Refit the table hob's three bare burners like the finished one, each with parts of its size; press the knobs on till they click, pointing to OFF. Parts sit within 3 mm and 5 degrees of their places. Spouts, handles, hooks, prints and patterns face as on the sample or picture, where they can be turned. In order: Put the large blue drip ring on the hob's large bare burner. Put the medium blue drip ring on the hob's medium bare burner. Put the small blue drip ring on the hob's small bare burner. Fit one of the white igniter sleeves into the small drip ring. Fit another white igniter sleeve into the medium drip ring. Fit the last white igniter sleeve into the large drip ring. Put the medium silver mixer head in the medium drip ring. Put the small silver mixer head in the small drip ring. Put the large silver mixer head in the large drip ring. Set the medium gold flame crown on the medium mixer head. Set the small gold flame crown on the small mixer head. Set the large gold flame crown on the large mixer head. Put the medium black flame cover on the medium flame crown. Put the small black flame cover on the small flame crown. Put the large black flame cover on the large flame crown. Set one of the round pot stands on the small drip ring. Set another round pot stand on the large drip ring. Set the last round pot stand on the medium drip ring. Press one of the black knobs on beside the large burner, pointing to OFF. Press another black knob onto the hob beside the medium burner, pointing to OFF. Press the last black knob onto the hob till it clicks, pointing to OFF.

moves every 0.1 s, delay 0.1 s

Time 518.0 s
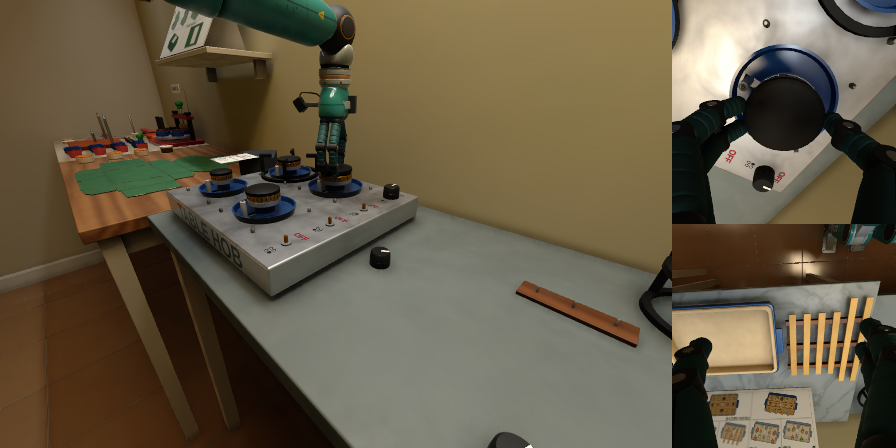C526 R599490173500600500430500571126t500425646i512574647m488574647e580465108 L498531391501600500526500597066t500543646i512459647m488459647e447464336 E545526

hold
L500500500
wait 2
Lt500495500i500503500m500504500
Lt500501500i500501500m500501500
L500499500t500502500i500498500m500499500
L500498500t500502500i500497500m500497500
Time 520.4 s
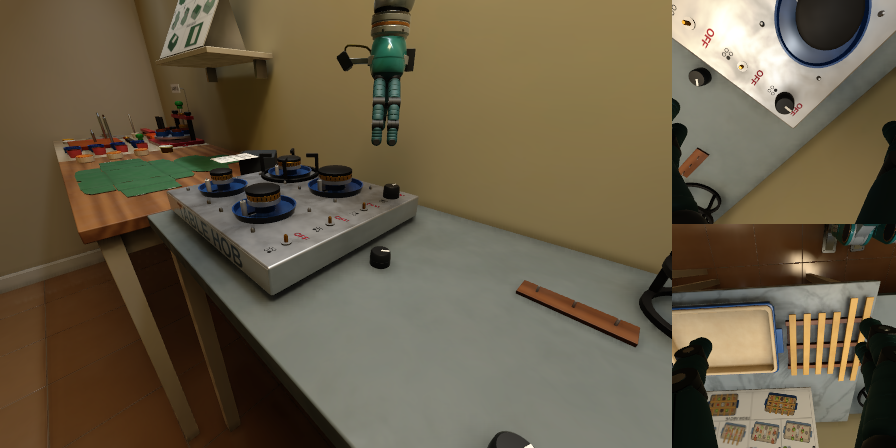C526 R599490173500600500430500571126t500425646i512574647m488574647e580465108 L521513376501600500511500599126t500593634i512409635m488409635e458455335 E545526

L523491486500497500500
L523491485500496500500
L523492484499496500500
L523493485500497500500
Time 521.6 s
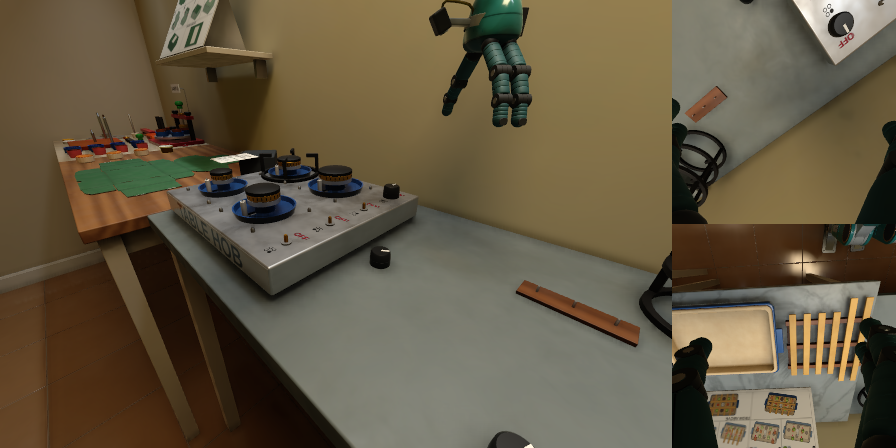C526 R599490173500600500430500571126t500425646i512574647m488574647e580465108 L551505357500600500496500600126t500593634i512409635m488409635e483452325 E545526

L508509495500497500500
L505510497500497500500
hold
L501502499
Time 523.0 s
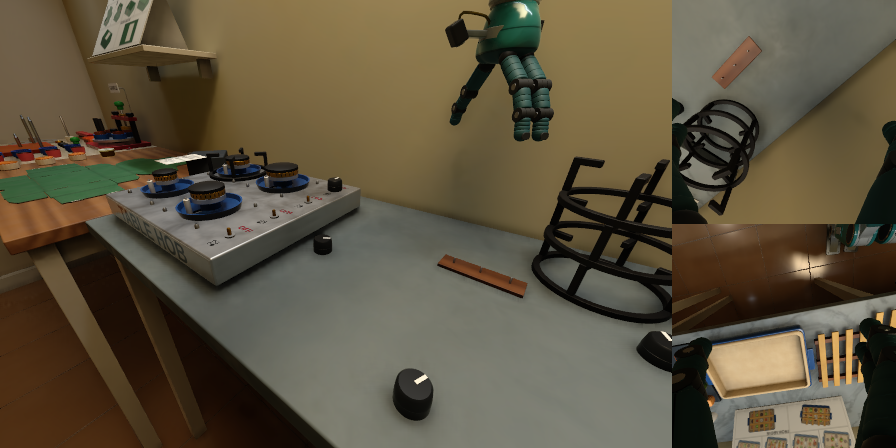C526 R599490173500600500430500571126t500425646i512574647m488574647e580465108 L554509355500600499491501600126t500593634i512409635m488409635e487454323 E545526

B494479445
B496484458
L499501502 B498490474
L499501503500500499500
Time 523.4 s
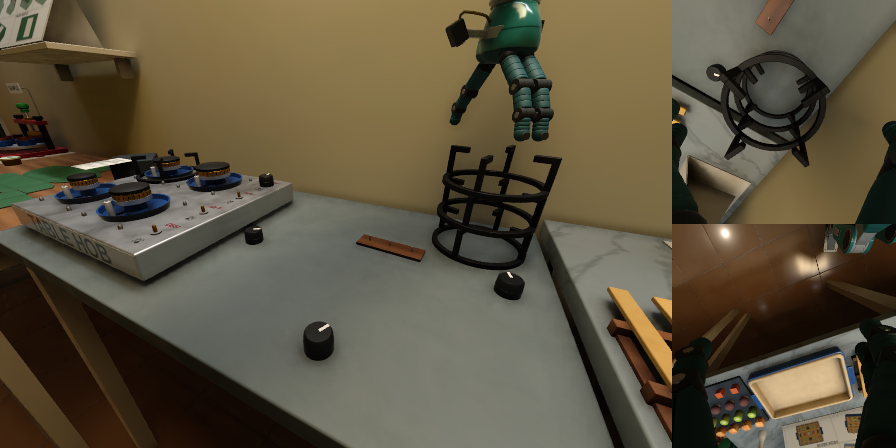C526 R599490173500600501430499571126t500425646i512574647m488574647e580465109 L554508355500600500491500600126t500593634i512409635m488409635e487454324 E545526

hold
hold
hold
L501500498
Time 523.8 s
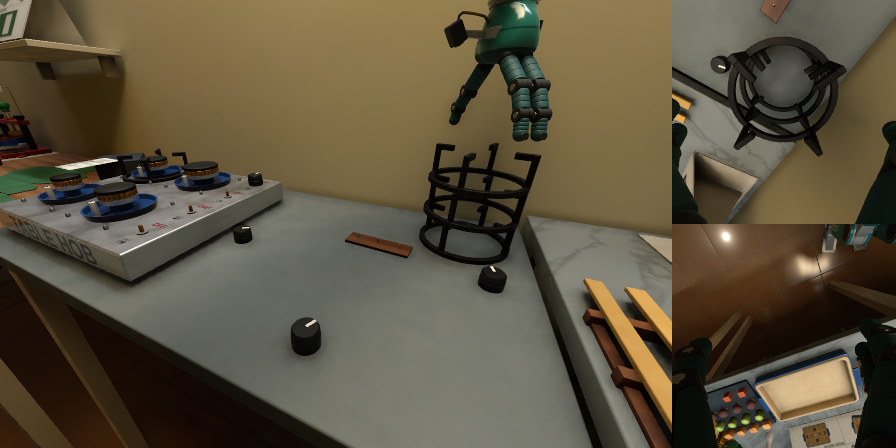C526 R599489173500600500430500571126t500425646i512574647m488574647e580465108 L554509355500600500491500600126t500593634i512409635m488409635e486454323 E545526

hold
hold
hold
L502505501
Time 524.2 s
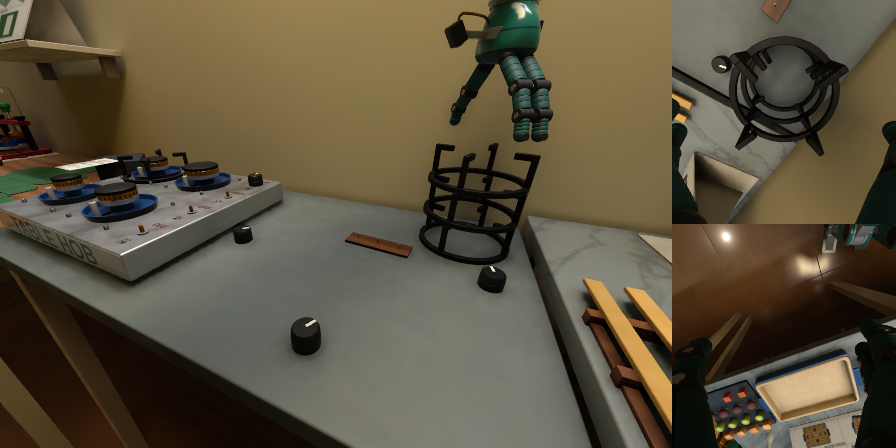C526 R599490173500600500430500571126t500425646i512574647m488574647e580465108 L554509355500600500491500600126t500593634i512409635m488409635e486454324 E545526

L504509502
L504511502
L503509502
L501506501
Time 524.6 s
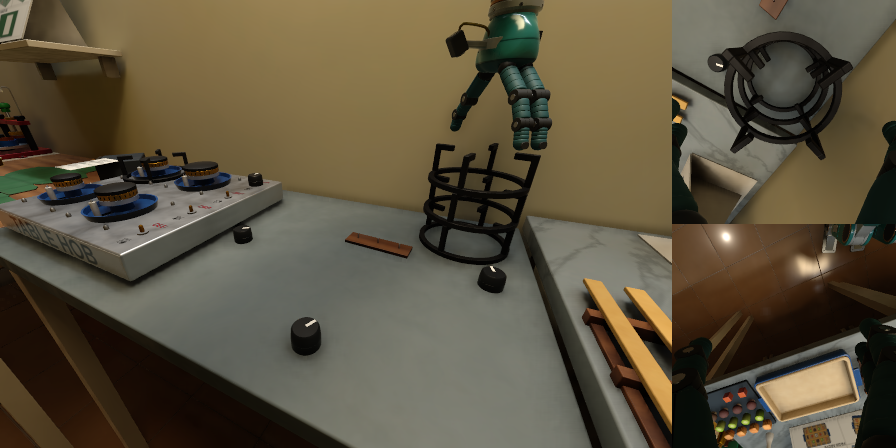C526 R599490173500600500430500571126t500425646i512574647m488574647e580465108 L555512356500600500491500600126t500593634i512409635m488409635e488456323 E545526

hold
L500500500
hold
L500502500t500496503i500503503m500503503
L500509500t500498501i500502501m500502501
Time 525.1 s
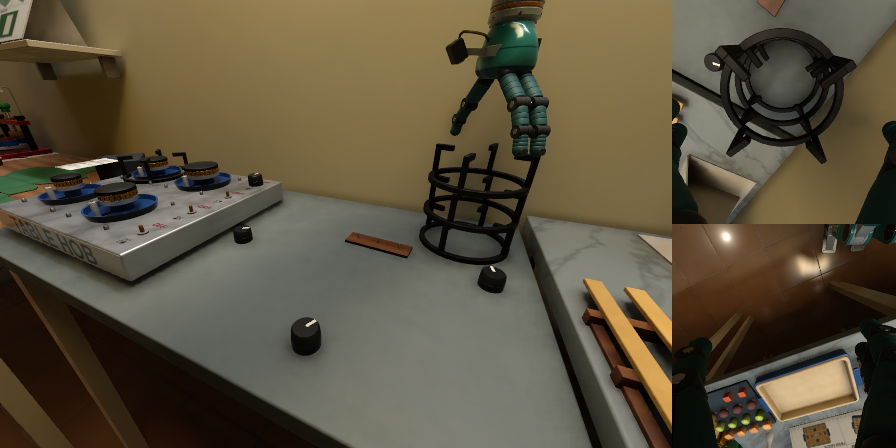C526 R599490173500600500430500571126t500425646i512574647m488574647e580465108 L556513356500600500491500600126t500593634i512409635m488409635e489457322 E545526

L500517500499500500500t500495503i500505503m500505503
L500521500t500501500i500502501m500502501
L500521500499500500500t500498502i500503502m500503502
L500519500t500495503i500505503m500505503
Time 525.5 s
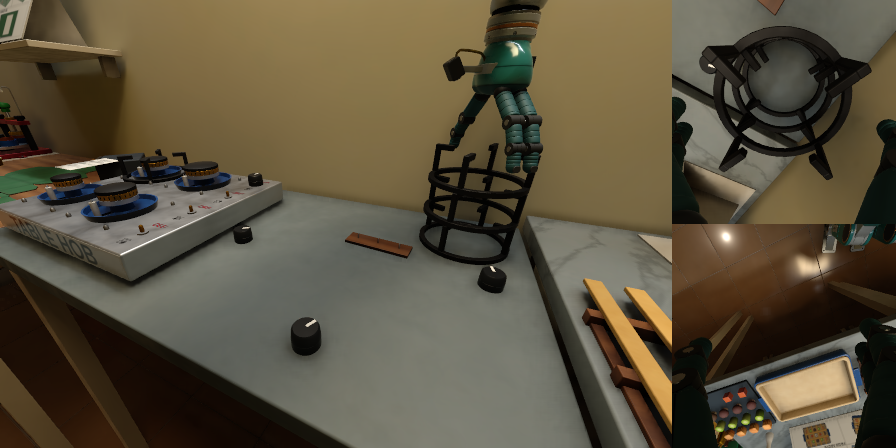C526 R599490173500600500430500571126t500425646i512574647m488574647e580465108 L556519356500600499491501600126t500589636i512413638m488413638e489460323 E545526

L500514500t500498501i500500501m500500501
L500510500t500501500i500498499m500498499
L500507500
hold
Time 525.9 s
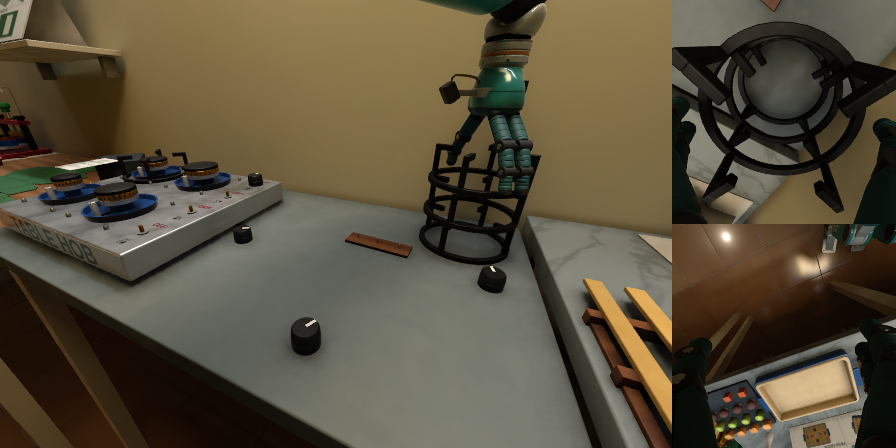C526 R599490173500600500430500571126t500425646i512574647m488574647e580465108 L555526356500600498491502600126t500587638i512414639m488414639e489463323 E545526

L500501500
hold
hold
Lt500489507i500508506m500509506
Lt500485509i500512508m500512508
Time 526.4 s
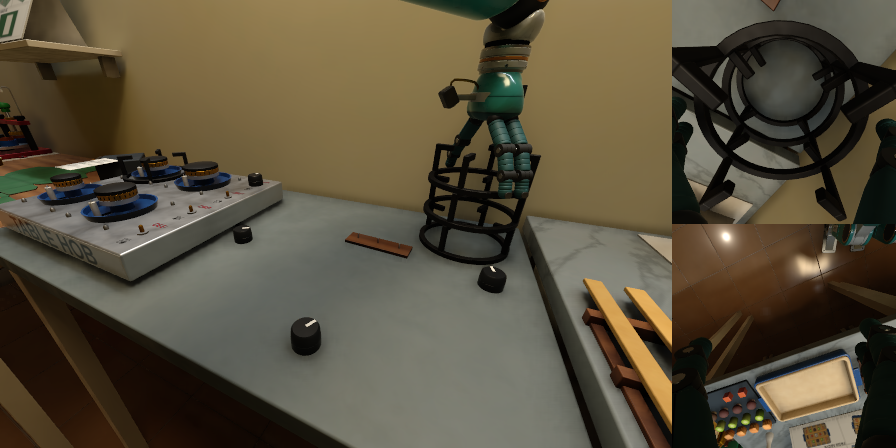C526 R599490173500600500430500571126t500425646i512574647m488574647e580465108 L556527356500600498491502600126t500589637i512413638m488413638e489464322 E545526

L499500500t500486507i500513508m500512508
Lt500499500i500502501m500501500
Lt500494502i500506501m500506501
Lt500485505i500512503m500511503
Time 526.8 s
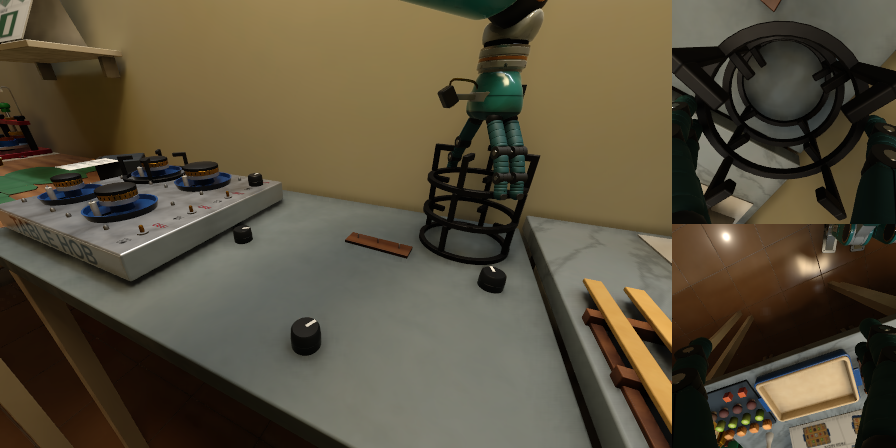C526 R599490173500600500430500571126t500425646i512574647m488574647e580465108 L555527356500600498491502600126t500580643i512419643m488419643e489464323 E545526

Lt500481507i500515505m500514505
hold
Lt500481506m500514505
hold
Lt500482506
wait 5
L496489501500501500500
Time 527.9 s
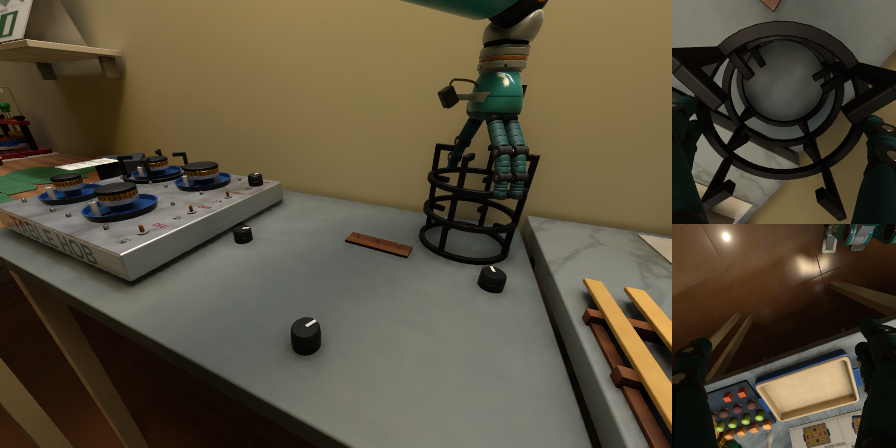C526 R599490173500600500430500571126t500425646i512574647m488574647e580465108 L555527356500600498491502600126t500578643i512420643m488420643e489464323 E545526

L489479502
L475477504500502500500
L460483504500503500500
L450490506500504500500
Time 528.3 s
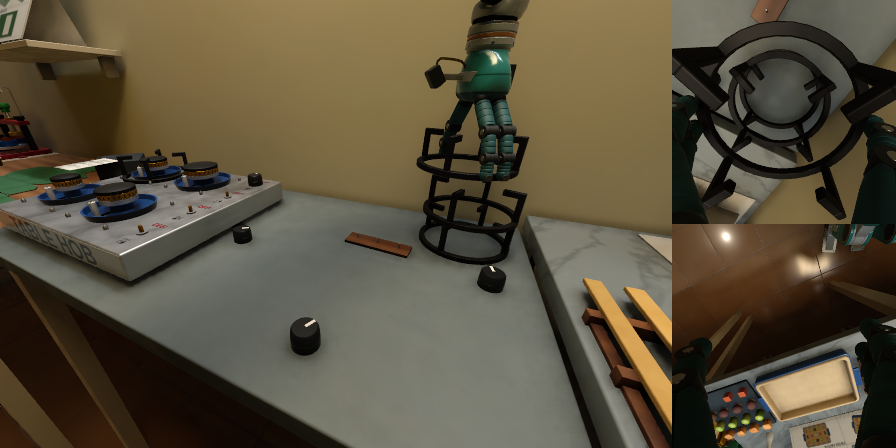C526 R599490173500600501430499571126t500425646i512574647m488574647e580465108 L548520357500600499494501600126t500579643i512420643m488420643e482459327 E545526

L448494507499504500500
L447497506499504500500
L447496505499503500500
L446496506499503501500
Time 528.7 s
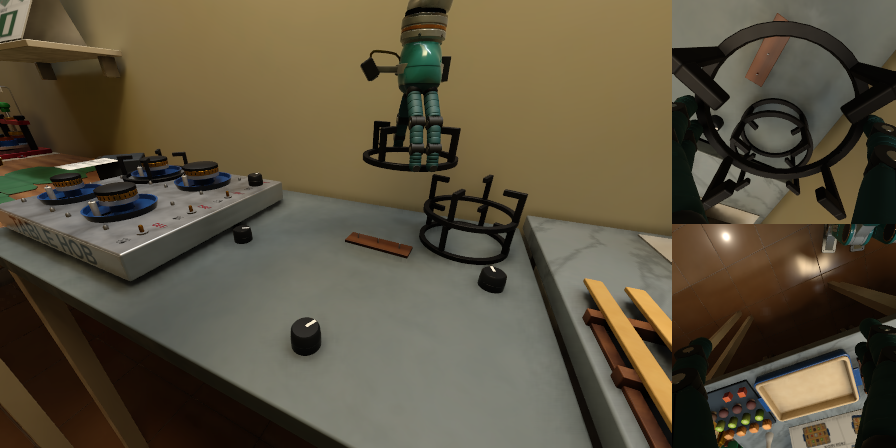C526 R599490173500600501430500571126t500425646i512574647m488574647e580465108 L525518359500600499499501600126t500579643i512420643m488420643e457455335 E545526

L446497506499504501500
L446498506500504500500
L447498507500503500500
L447498506499503500500
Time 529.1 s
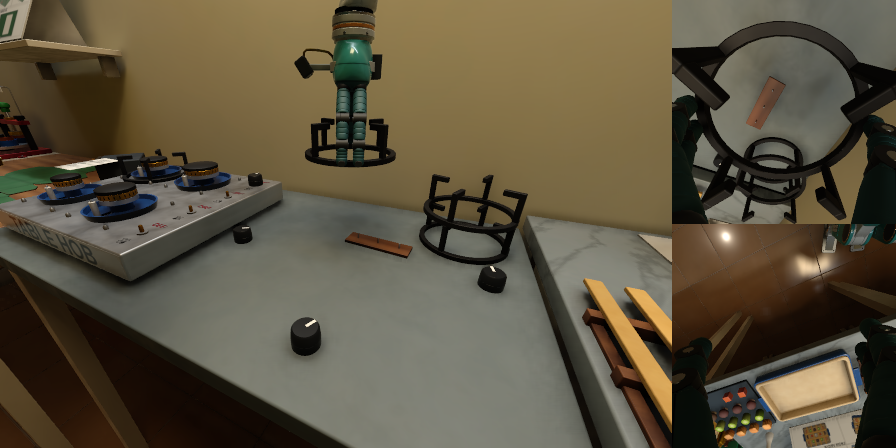C526 R599490173500600501430500571126t500425646i512574647m488574647e580465108 L501517362500600499505501600126t500579643i512420643m488420643e435453335 E545526

L447498506499504501500
L446498507500504501500
L446499506500503500500
L446499506499503500500
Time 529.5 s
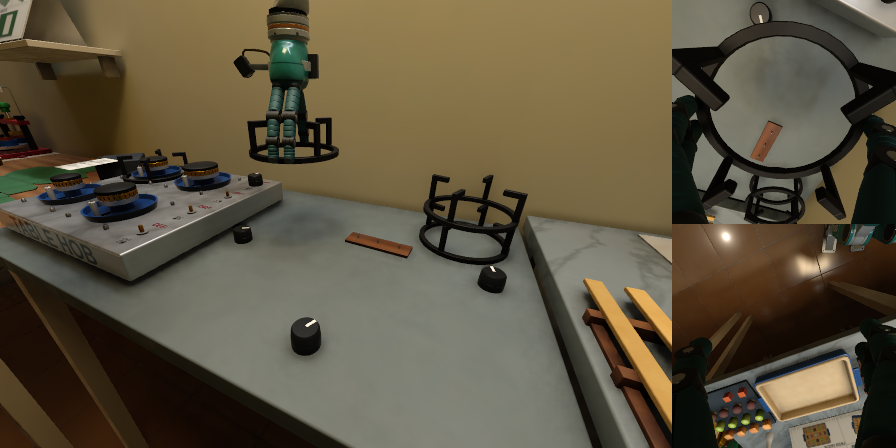C526 R599490173500600500430500571126t500425646i512574647m488574647e580465108 L478517365500600499510501599126t500579643i512420643m488420643e416450330 E545526

L447499506499504501500
L447500506500504501500
L446500506500503500500
L446500507500503500500
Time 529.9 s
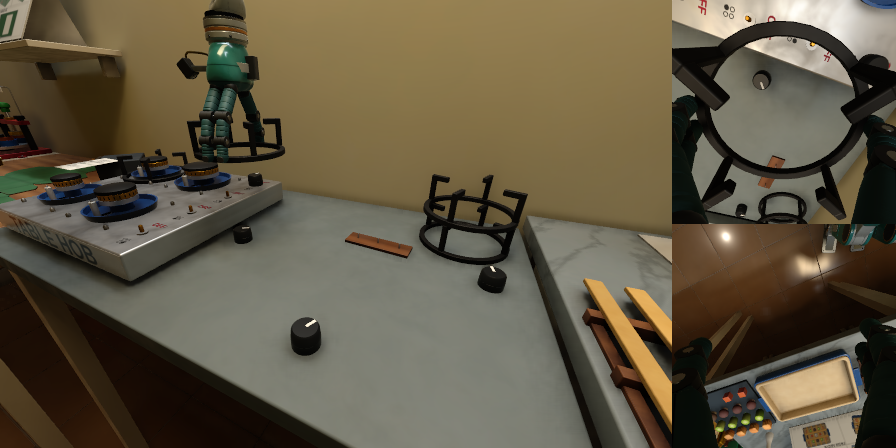C526 R599490173500600500430500571126t500425646i512574647m488574647e580465108 L455517368499600499516501599126t500579643i512420643m488420643e401446322 E545526

L446500507500503500500
L447501506500503500500
L447501506500504501500
L447501506500504501500
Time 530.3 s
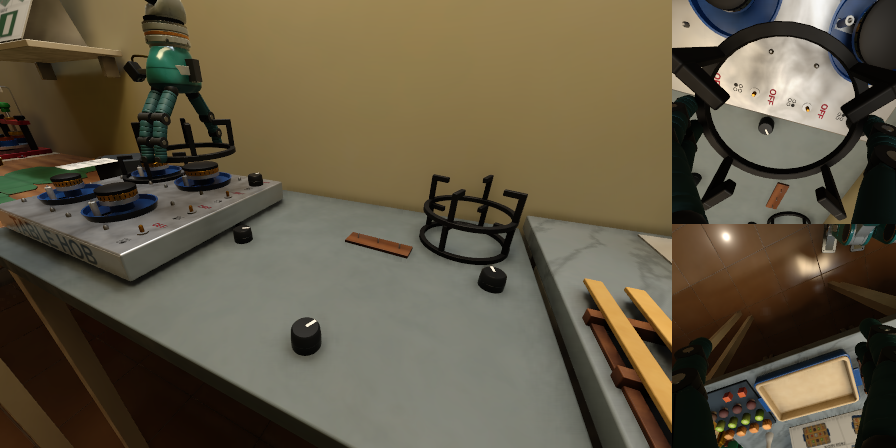C526 R599490173500600500430500571126t500425646i512574647m488574647e580465108 L431518371499600499521501598126t500579643i512420643m488420643e391442313 E545526

L447501506500503500500
L446502506500503500500e490499489
L446503506500504500500
L448503507500504500500
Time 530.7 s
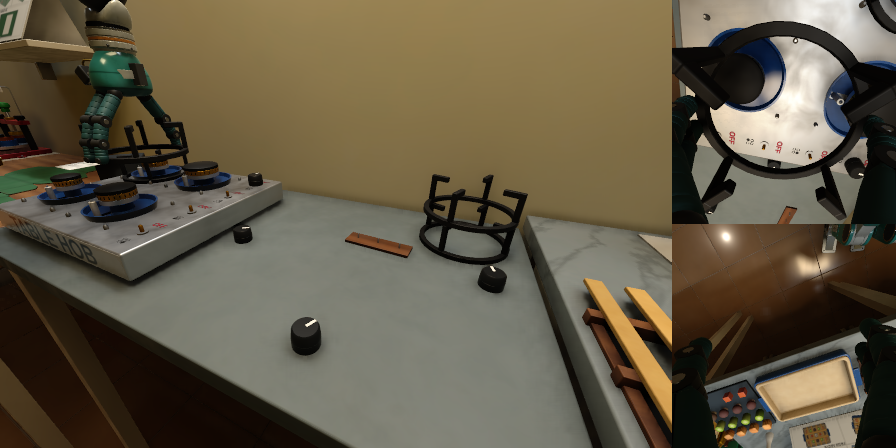C526 R599489173500600500430500571126t500425646i512574647m488574647e580465108 L408519373499600498526502597126t500579643i512420643m488420643e386440307 E545526

L446502507500504501500
L446503506500504501500
L447504506500503500500
L449505506500503500500
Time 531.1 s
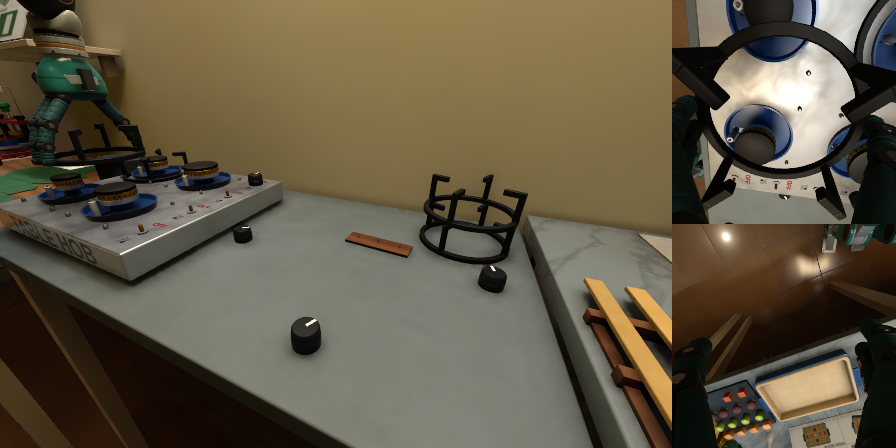C526 R599489173500600500430500571126t500425646i512574647m488574647e580465108 L385521376499600498531502595126t500579643i512420643m488420643e385440306 E545526

L453508506500504501500
L465513504500504501500t500483506i500515506m500515506
L479516502500503501500
L491510501501502500500
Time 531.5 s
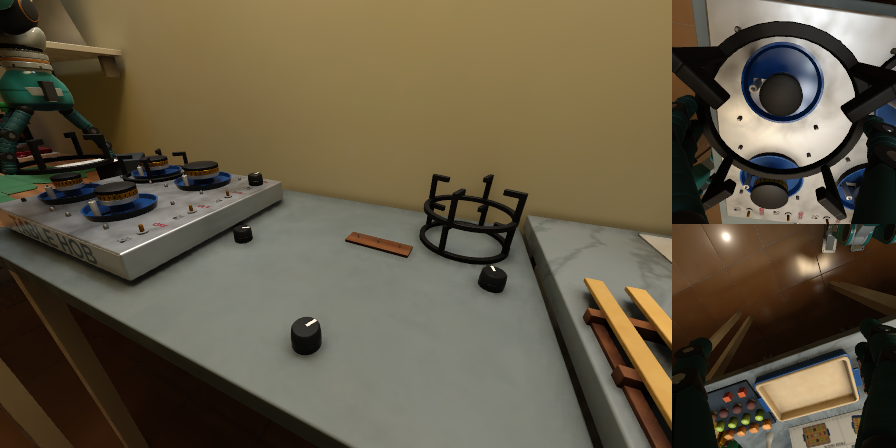C526 R599489173500600500430500571126t500425646i512574647m488574647e580465108 L367526378499600498536502593126t500579643i512420643m488420643e388444311 E545526

L497503500
hold
hold
L499506500
